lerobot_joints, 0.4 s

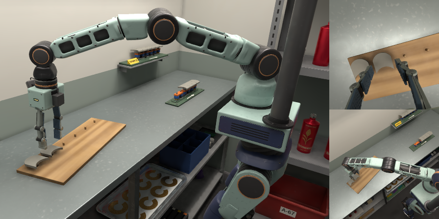R joints -44 68 -9 43 7 67 26, 559 453 76, 5 1 -100, 22 -98 0, 61. Torso joints 418. Base. Camera -156 963 531, 46 -80 -38, -86 -51 6
{"j1.pos": -44.4, "j2.pos": 67.8, "j3.pos": -8.9, "j4.pos": 43.3, "j5.pos": 7.3, "j6.pos": 67.0, "j7.pos": 25.6, "grip.pos": 44, "t1.pos": 418.3, "forward.pos": 0.0, "left.pos": 0.0, "turn_left.pos": 0.0}

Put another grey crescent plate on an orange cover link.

{"j1.pos": -44.2, "j2.pos": 68.9, "j3.pos": -8.8, "j4.pos": 43.2, "j5.pos": 7.5, "j6.pos": 65.5, "j7.pos": 25.6, "grip.pos": 44, "t1.pos": 418.4, "forward.pos": 0.0, "left.pos": -0.1, "turn_left.pos": 0.0}
